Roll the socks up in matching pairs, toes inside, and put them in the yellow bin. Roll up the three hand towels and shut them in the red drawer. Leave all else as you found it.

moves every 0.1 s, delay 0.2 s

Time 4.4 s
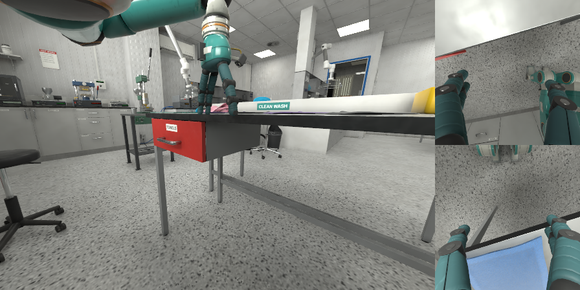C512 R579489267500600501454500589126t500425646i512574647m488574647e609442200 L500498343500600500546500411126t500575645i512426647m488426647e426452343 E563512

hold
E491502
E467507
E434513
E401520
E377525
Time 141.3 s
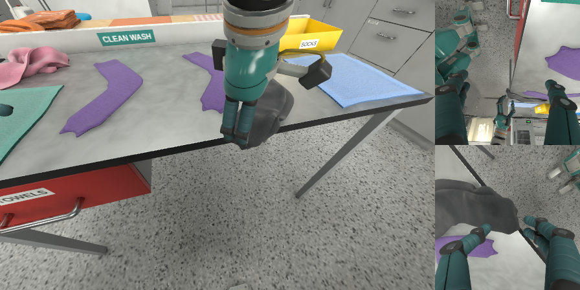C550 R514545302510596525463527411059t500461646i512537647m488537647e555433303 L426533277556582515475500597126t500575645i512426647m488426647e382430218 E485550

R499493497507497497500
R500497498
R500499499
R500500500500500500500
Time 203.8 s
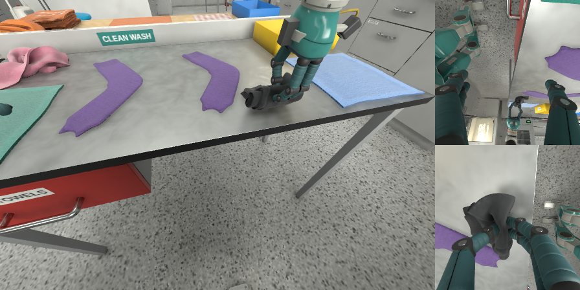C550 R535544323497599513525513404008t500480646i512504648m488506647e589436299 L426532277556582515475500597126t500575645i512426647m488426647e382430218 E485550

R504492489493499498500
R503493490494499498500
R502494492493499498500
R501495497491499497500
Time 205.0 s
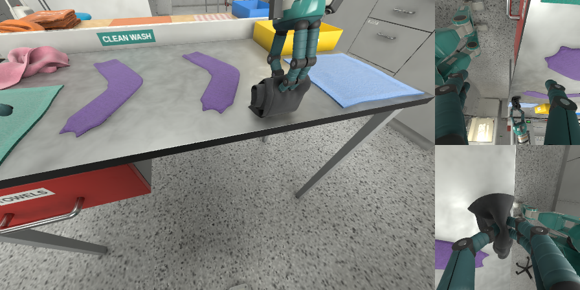C550 R535538323509595471529469409007t500480646i512504648m488506647e581442303 L426533277556582515475500597126t500575645i512426647m488426647e382430218 E485550

R496506512
R496506512499500499500
R497506511498500499500
R497507511496500498500
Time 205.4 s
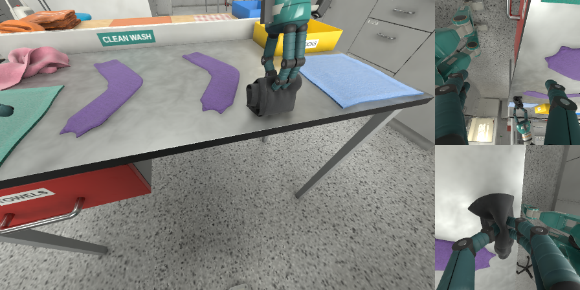C550 R533540328510595470529468410007t500480646i512504648m488506647e577446304 L426533277556582515475500597126t500575645i512426647m488426647e382430218 E485550

R496507511494500498500
R496507511493500498500
R496508511494500498500
R496508510494500498500
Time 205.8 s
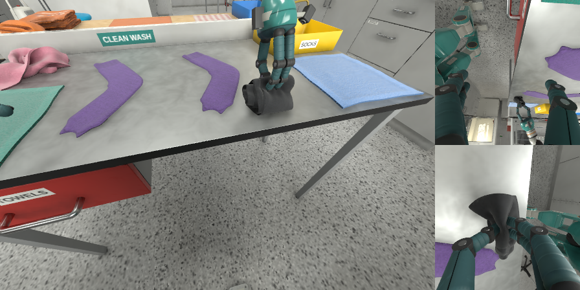C550 R532543333513592463528461412007t500480646i512504648m488506647e570453306 L426533277556582515475500597126t500575645i512426647m488426647e382430218 E485550

R497508509495500498500
R497506507497500499500
R498505505498500499500
R499502503
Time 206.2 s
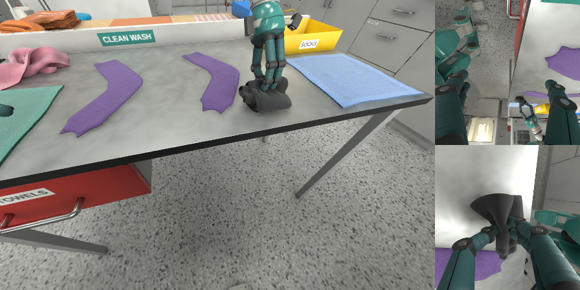C550 R530546337515588455527453416007t500480646i512504648m488506647e560463307 L426533277556582515475500597126t500575645i512426647m488426647e383430218 E485550

hold
hold
hold
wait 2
R500500501t500512495i500490495m500492496
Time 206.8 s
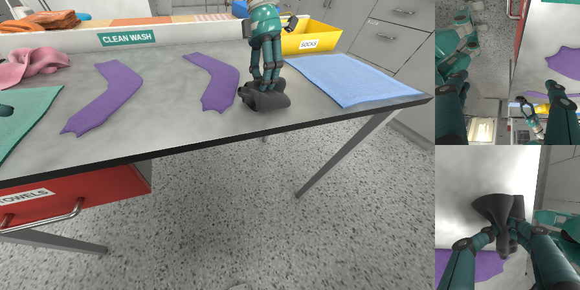C550 R530547338516588455527452417007t500480646i512504648m488506647e557466306 L426533277556582515475500597126t500575645i512426647m488426647e382430218 E485550

R500499501501500501500t500506498i500502498m500502499
R500499501t500497499i500515499m500514499
R500498501501500500500t500493500i500520499m500518500
R499499502504500501500t500492500i500519499m500517499
R499499504507500502500m500511500e511484502
R499499505510500503500t500498500i500505500m500504500e515479501
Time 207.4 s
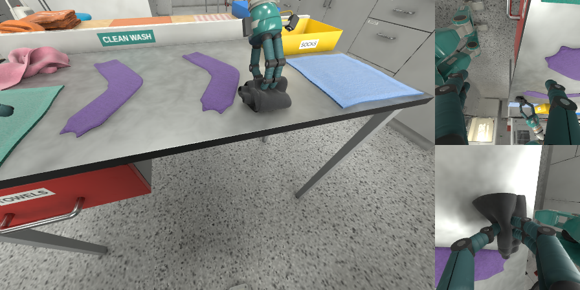C550 R530546338515588456527453416020t500478645i512515647m488516647e557465306 L426533277556582515475500597126t500575645i512426647m488426647e382430218 E485550

R498499505512500504500i500501500
R498497505512500504500t500501500
R499497504510500504500t500505499i500496499m500496499
R500495504508500503500t500510497i500493498m500493498
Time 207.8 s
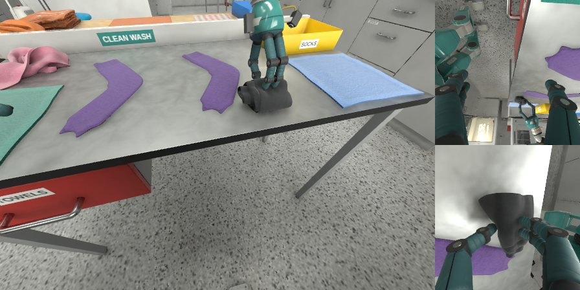C550 R529546340511594469529467410036t500473645i512526647m488526647e564457307 L426533277556582515475500597126t500575645i512426647m488426647e382430218 E485550

R500493503507500502500t500510497i500492498m500492498
R499491502506500502500t500505499i500495499m500495499
R499490502506500502500i500498500m500498500
R499488502507500502500t500491503i500506502m500506502
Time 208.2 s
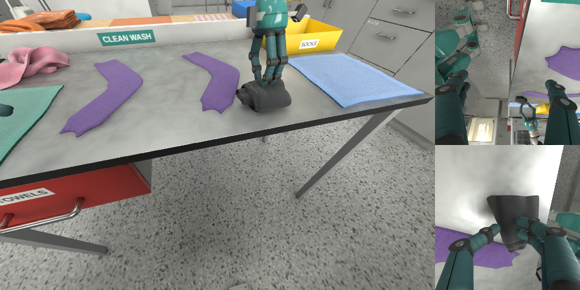C550 R529544342507598480530478407025t500480644i512522645m488522646e570451306 L426533277556582515475500597126t500575645i512426647m488426647e382430218 E485550

R500488501506500502500e509482496
R501489500505500502500
R500491500503500501500
R500495500502500501500m500501500
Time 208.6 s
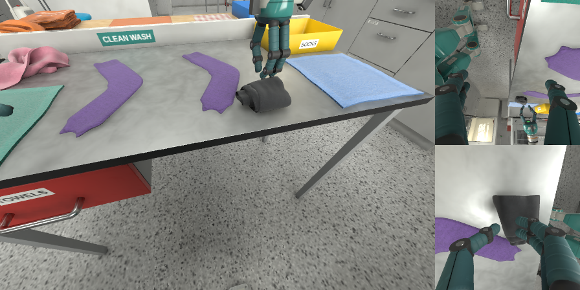C550 R528539343504599490531490405029t500477645i512523646m488523646e574444305 L426532277556582515475500597126t500575645i512426647m488426647e382430218 E485550

hold
R500500500
hold
Rt500496500i500504500m500504500
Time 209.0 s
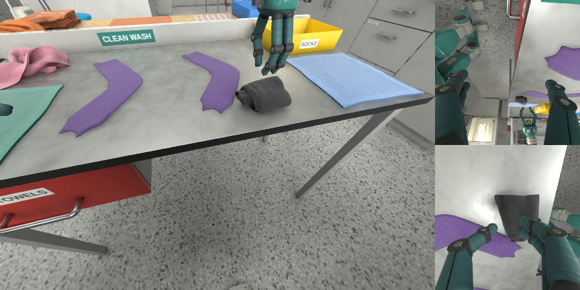C550 R528537343502600494531494405033t500474646i512525647m488525647e576442304 L426532277556582515475500597126t500575645i512426647m488426647e382430218 E485550

R500500498t500488500i500512500m500512500
R500500495501500500500t500480500i500520500m500520500
R501500492503500500500t500475500i500525500m500525500
R501500491504500501500
R500501490504500501500m500512499
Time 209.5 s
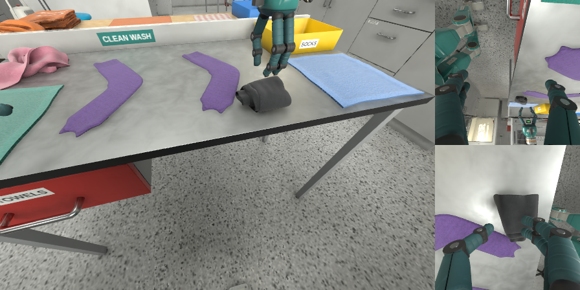C550 R528537342502600494531494405053t500464646i512534647m488534647e577441304 L426532277556582515475500597126t500575645i512426647m488426647e382430218 E485550

R501502490503501501500
R501502492503501501500i500502500
R501502493504500501500
R501502493504500501500
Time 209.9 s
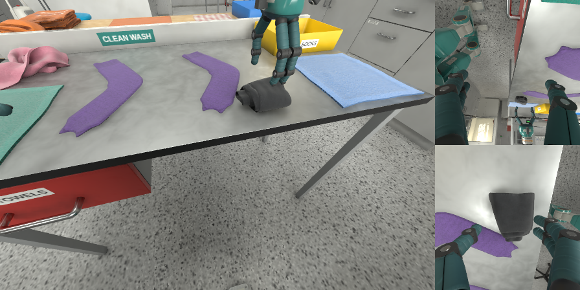C550 R529537338501600500530500405090t500446646i512553647m488553647e580438302 L426532277556582515475500597126t500575645i512426647m488426647e382430218 E485550

R501502494503500501500e502493497
R500503495503500501500
R500504496503500501500
R501508496
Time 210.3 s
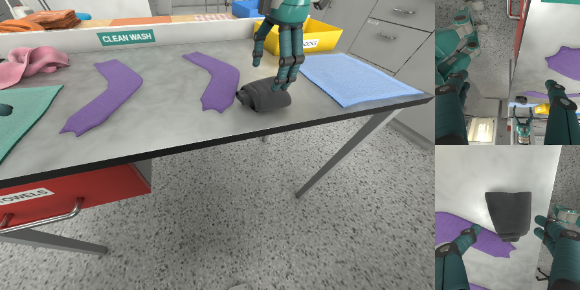C550 R529538335499600505530506405091t500446646i512554647m488554646e581436301 L426533277556582515475500597126t500575645i512426647m488426647e382430218 E485550

R501509497501500501500
R501511498502500501500
R501511499
R500511499501500500500
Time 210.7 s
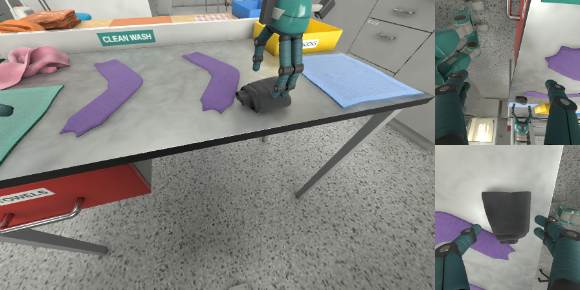C550 R529540333498600508530508405091t500446646i512554647m488554646e582436301 L426533277556582515475500597126t500575645i512426647m488426647e382430218 E485550

R500510500
R500510500
R500510500
R500510501
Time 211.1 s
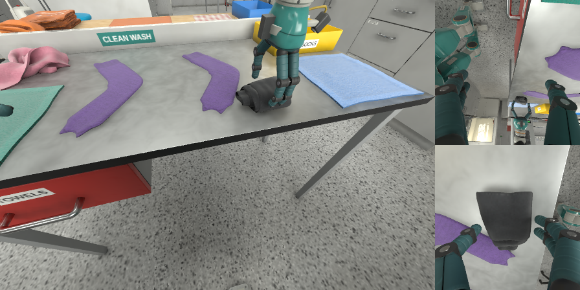C550 R529546333497599510530511405091t500446646i512554647m488554646e581438302 L426533277556582515475500597126t500575645i512426647m488426647e382430218 E485550

R500510501
R500508500e495503502
R500505500
hold
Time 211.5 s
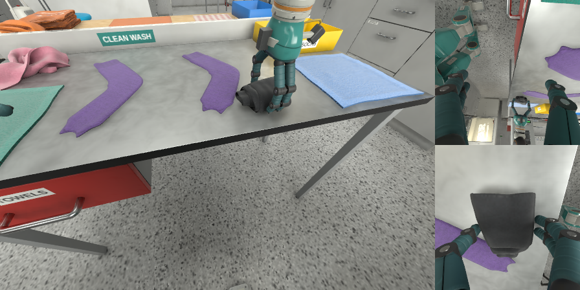C550 R529550333497599510530511405091t500446646i512554647m488554646e580441303 L426533277556582515475500597126t500575645i512426647m488426647e382430218 E485550

R500501500
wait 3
Rt500509499i500493499m500491500
Rt500513499i500489499m500487500
R500500500501500500500i500489500m500487500
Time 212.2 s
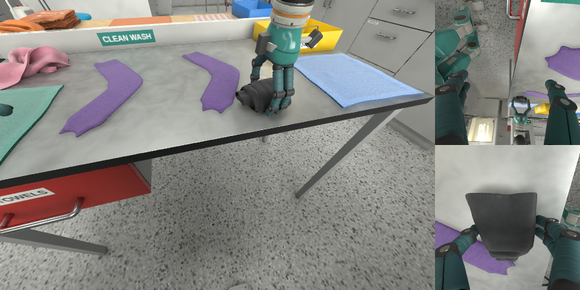C550 R529551333497599510529511405091t500446646i512554647m488554646e579442303 L426533277556582515475500597126t500575645i512426647m488426647e382430218 E485550

Ri500487500m500488500
Rt500503500i500487500m500488500
R500500499501500501500t500503500i500488500m500488500
Rt500508500i500488500m500488500
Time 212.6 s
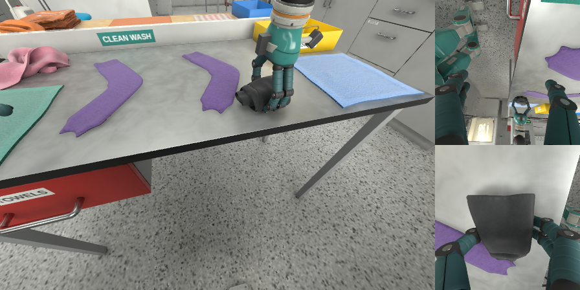C550 R529551333497599511529511405069t500457645i512544646m488542646e579441303 L426533277556582515475500597126t500575645i512426647m488426647e382430218 E485550

Rt500512500i500488500m500488500
Rt500512500i500488500m500488500
R500501500501500500500t500511500i500489500m500489500
Rt500511500i500495500m500495500
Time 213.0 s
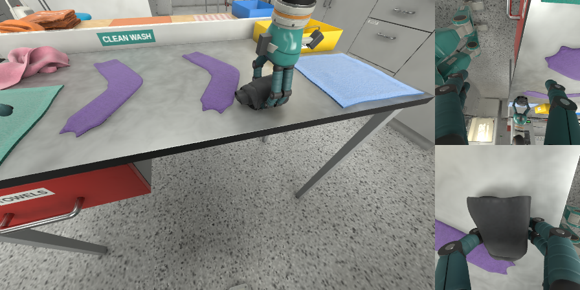C550 R529551333496599512529513405051t500462645i512530646m488530647e579441303 L426533277556582515475500597126t500575645i512426647m488426647e382430218 E485550

Rt500512500i500495500m500495500e504504500
Rt500502499i500497499m500497499
R501501500501500500500t500505498i500493498m500493498e506505500
Rt500508497i500490497m500490497
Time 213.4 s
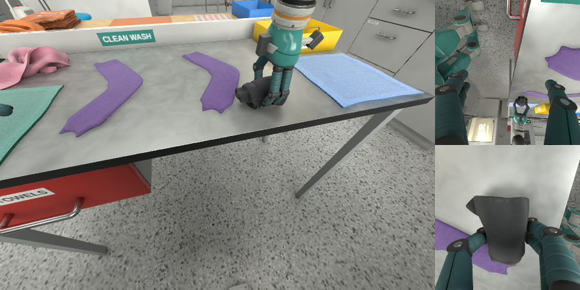C550 R529551333496599513529513405027t500475646i512520647m488520647e580442303 L426533277556582515475500597126t500575645i512426647m488426647e382430218 E485550

Ri500491498
R500500500501500500500
hold
hold
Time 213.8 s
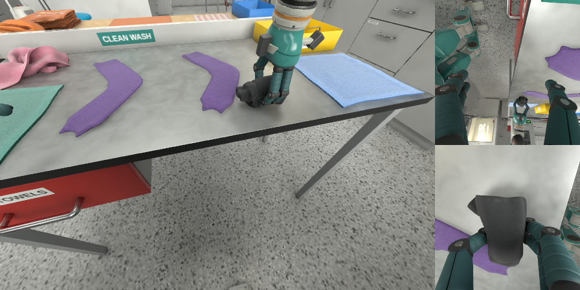C550 R529551333496599514529514406020t500478645i512515645m488515646e581443303 L426532277556582515475500597126t500575645i512426647m488426647e382430218 E485550

hold
R500501499501500501500
hold
hold
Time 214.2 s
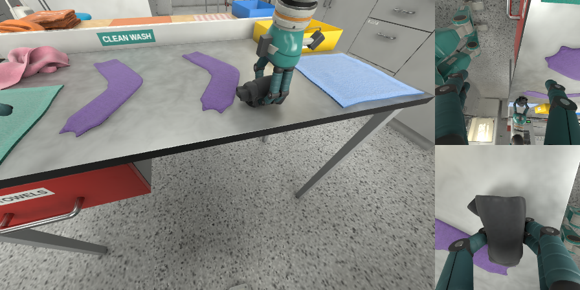C550 R529551333496599515529515406019t500478645i512514646m488514645e581443303 L426532277556582515475500597126t500575645i512426647m488426647e382430218 E485550

Rm500495499
R501501500501500500500
hold
R500501501
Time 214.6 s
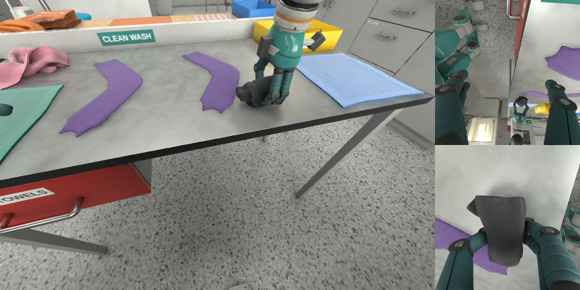C550 R529552333495599515529516406019t500478645i512514646m488514645e582442303 L426532277556582515475500597126t500575645i512426647m488426647e382430218 E485550

R499501502
hold
R500500501501500500500
hold
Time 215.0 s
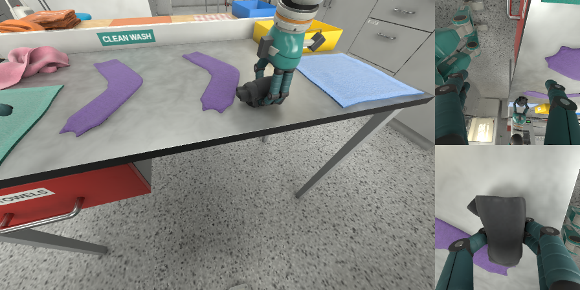C550 R529552333495599516529517406019t500478645i512514646m488514646e582443303 L426532277556582515475500597126t500575645i512426647m488426647e382430218 E485550

hold
R500501500
R500498500
R500493500
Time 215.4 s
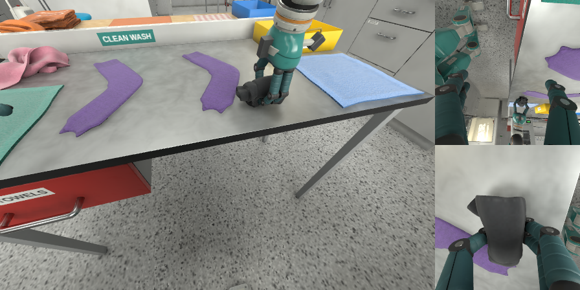C550 R529552333495598517529518406019t500478645i512514646m488514646e582442303 L426532277556582515475500597126t500575645i512426647m488426647e382430218 E485550

R500485501
R499479502t500507498i500495499
R499475503m500495498
R499475503
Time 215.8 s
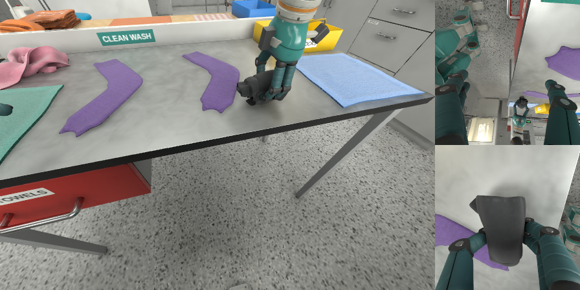C550 R529547333495598517529518406019t500478645i512514646m488514646e583440302 L426532277556582515475500597126t500575645i512426647m488426647e382430218 E485550

R500476504501501501500
R501477505503501501500t500507498i500495498
R503477506505502501500m500495499e507485492
R505477508505502501500e508485492
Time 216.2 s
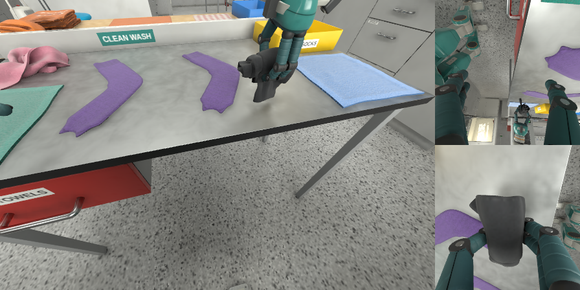C550 R529538335495598518529519406018t500478645i512514646m488513646e586435300 L426532277556582515475500597126t500575645i512426647m488426647e382430218 E485550

R507478509505501501500e510487491
R508481510504501501500e511491492
R509477513505502502500e513489490
R511480512504502501500i500495499
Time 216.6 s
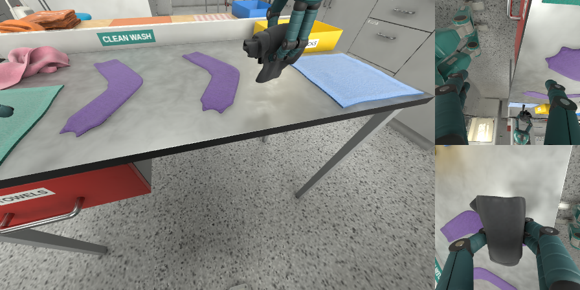C550 R532527338493596526526527407018t500478645i512513646m488513646e590429296 L426533276556582514475500597126t500575645i512426647m488426647e382430219 E485550

R510482512504501501500m500495498
R508486510504501501500
R505492506t500508498
R502496503
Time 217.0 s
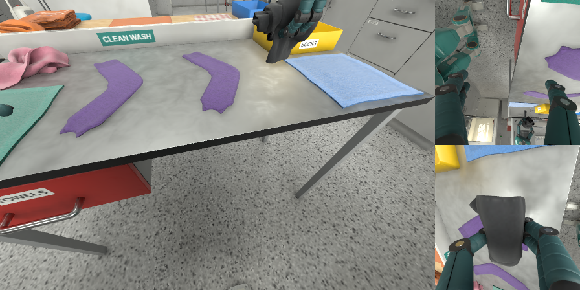C550 R536519344492594532523533409018t500478645i512513646m488513646e595426293 L426533277556582515475500597126t500575645i512426647m488426647e382430218 E485550

R500499501
Rm500494498
hold
hold
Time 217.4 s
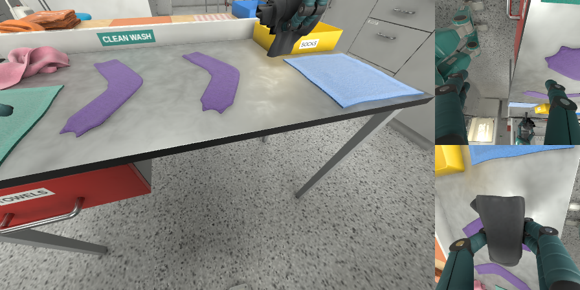C550 R537517345492594533523534409018t500478645i512513646m488513646e596425292 L426533277556582515475500597126t500575645i512426647m488426647e382430218 E485550

Ri500494498
hold
hold
hold
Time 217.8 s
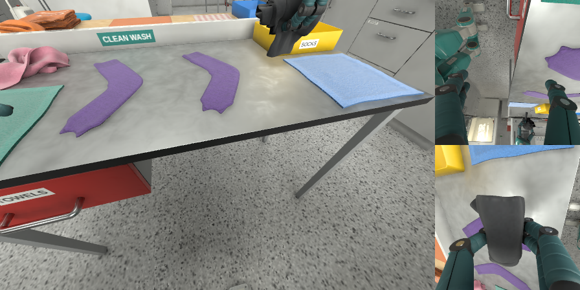C550 R537517345492594533523534409017t500478645i512513646m488513646e596425292 L426533277556582515475500597126t500575645i512426647m488426647e382430218 E485550

B504498500
B513492500
B526485500
B537479499
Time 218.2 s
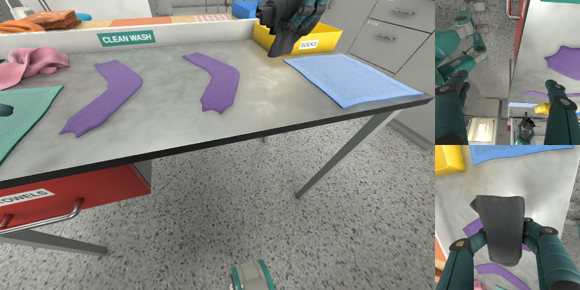C550 R537517345492594534523535409017t500478645i512513646m488513646e596425292 L426533277556582515475500597126t500575645i512426647m488426647e382430218 E485550

B546474499
B550471499
B550471499
B547473499
